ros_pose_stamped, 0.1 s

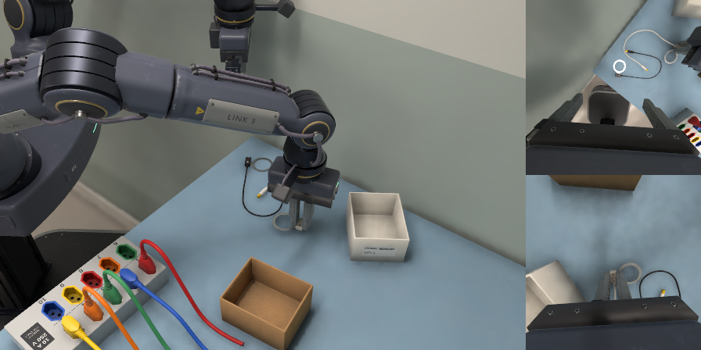R 635 -209 26, 0 0 -100, -95 33 0, 11. L 514 -12 189, 0 0 -100, 0 -100 0, 110. Camera 596 -797 670, -3 74 -67, 100 4 -1
right_pose: {position: {x: 0.6354, y: -0.2092, z: 0.0262}, orientation: {x: -0.581, y: 0.814, z: 0.000, w: 0.001}}
right_gripper: {position: 0.0109}
left_pose: {position: {x: 0.5142, y: -0.0119, z: 0.1886}, orientation: {x: -1.000, y: -0.001, z: 0.001, w: 0.001}}
left_gripper: {position: 0.1100}

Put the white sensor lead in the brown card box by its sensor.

right_pose: {position: {x: 0.6258, y: -0.1932, z: 0.0596}, orientation: {x: -0.582, y: 0.813, z: 0.000, w: 0.000}}
right_gripper: {position: 0.0000}
left_pose: {position: {x: 0.5139, y: -0.0116, z: 0.1888}, orientation: {x: -1.000, y: -0.001, z: 0.000, w: 0.000}}
